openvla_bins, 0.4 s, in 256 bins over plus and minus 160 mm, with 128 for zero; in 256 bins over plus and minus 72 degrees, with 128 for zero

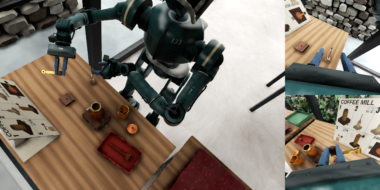R -375 -102 866, -13 99 5, -98 -12 -15, 20. L -240 -143 1012, -82 -10 56, 44 -74 51, 55. Base. Camera 1754, 17 -50 -85

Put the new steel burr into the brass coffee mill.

128 128 128 128 128 128 0 122 129 133 126 132 132 128 128 128 128
